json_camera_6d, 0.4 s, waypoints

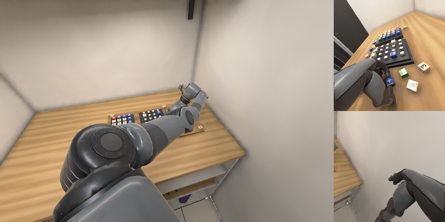R 340 60 232, 0 74 67, 77 -43 48, 96, tips 17 -13 122, 29 106 123, 6 107 125, -18 107 121. L 38 32 856, -10 61 78, 77 -45 45, 9, tips 17 -28 107, 25 -64 109, 6 -44 75, -13 -40 66. Base. Head 50 42. Camera 607, 0 -75 -67
{"right": {"position": [0.340, 0.060, 0.232], "rotation": [-0.638, -0.517, 0.571, 0.770, -0.426, 0.475], "gripper": 0.096, "thumb": [0.017, -0.013, 0.122], "index": [0.029, 0.106, 0.123], "middle": [0.006, 0.107, 0.125], "ring": [-0.018, 0.107, 0.121]}, "left": {"position": [0.038, 0.032, 0.856], "rotation": [-0.627, -0.650, 0.430, 0.773, -0.447, 0.451], "gripper": 0.009, "thumb": [0.017, -0.028, 0.107], "index": [0.025, -0.064, 0.109], "middle": [0.006, -0.044, 0.075], "ring": [-0.013, -0.040, 0.066]}, "base": [0.000, 0.000, 0.000], "head": [0.868, 0.729]}

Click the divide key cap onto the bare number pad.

{"right": {"position": [0.340, 0.059, 0.232], "rotation": [-0.638, -0.517, 0.571, 0.770, -0.426, 0.475], "gripper": 0.096, "thumb": [0.017, -0.013, 0.122], "index": [0.029, 0.106, 0.124], "middle": [0.006, 0.107, 0.125], "ring": [-0.018, 0.107, 0.121]}, "left": {"position": [0.039, 0.031, 0.855], "rotation": [-0.627, -0.649, 0.431, 0.773, -0.447, 0.450], "gripper": 0.000, "thumb": [0.020, -0.047, 0.098], "index": [0.024, -0.044, 0.098], "middle": [0.006, -0.044, 0.071], "ring": [-0.013, -0.040, 0.063]}, "base": [0.000, 0.000, 0.000], "head": [0.867, 0.729]}
